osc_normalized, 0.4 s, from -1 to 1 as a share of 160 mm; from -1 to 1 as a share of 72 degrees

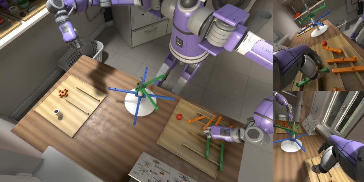R 515 -297 317, -17 20 -97, 46 88 10, 29, tips 15 16 124, 15 77 126, 7 43 74, -10 40 66. L 264 464 76, -6 -7 -100, -50 86 -3, 24, tips 15 -27 124, 24 -66 125, 7 -67 125, -10 -40 66. Base. Camera 713 375 918, -34 -39 -86, -74 67 -1

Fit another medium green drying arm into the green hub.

[0.000, 0.000, 0.000, 0.000, 0.000, 0.000, 0.41, 0.000, 0.000, 0.000, 0.000, 0.000, 0.000, 0.000, 0.000, 0.000, 0.000, 0.000, 0.000, -0.021, -0.014, -0.154, 0.000, 0.000, 0.000, 0.49, 0.000, 0.000, 0.000, 0.000, 0.000, 0.000, 0.000, 0.000, 0.000, 0.000, 0.000, 0.000, 0.000, 0.000, 0.000]
